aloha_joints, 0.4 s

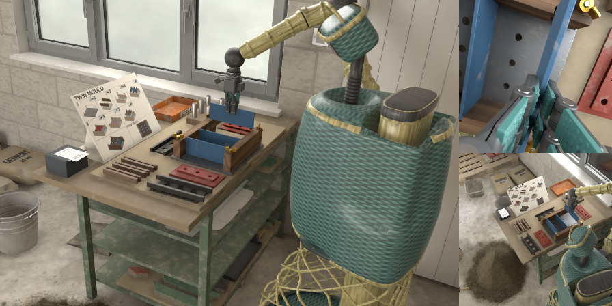R joints 147 32 27 112 -49 -58 29, 682 -233 929, 0 0 -100, 20 -98 0, 6. Torso joints 487. Base. Camera -481 1338 1654, 54 -72 -43, -79 -61 5
[2.565, 0.560, 0.466, 1.947, -0.857, -1.013, 0.505, 0.05, 0.487, 0.000, 0.000, 0.000]

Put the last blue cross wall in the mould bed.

[2.557, 0.556, 0.458, 1.954, -0.865, -0.993, 0.511, 0.00, 0.487, 0.000, 0.000, 0.000]
